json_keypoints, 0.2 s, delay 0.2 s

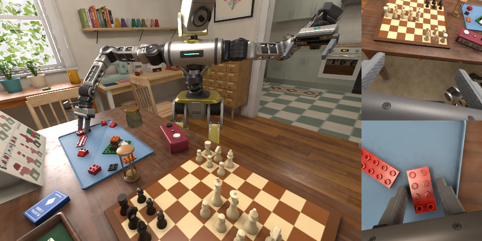R 352 -563 25, 39 -11 -92, -28 -96 0, 46. L 266 434 352, 62 -50 -61, -65 -76 -4, 110. Base. Camera 986 155 428, -87 -23 -43, -23 97 -6
{"right": {"points": [305.3, -549.4, 135.3, 360.9, -531.4, 25.4, 342.4, -594.6, 25.4]}, "left": {"points": [191.9, 493.8, 424.9, 224.0, 385.0, 349.0, 308.5, 483.6, 354.8]}, "base": [0.0, 0.0, 0.000]}

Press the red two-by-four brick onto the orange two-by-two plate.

{"right": {"points": [305.2, -549.4, 135.3, 355.1, -550.7, 25.4, 347.9, -575.4, 25.5]}, "left": {"points": [191.8, 493.9, 424.9, 223.9, 385.1, 348.9, 308.5, 483.6, 354.8]}, "base": [-0.2, 0.0, 0.000]}
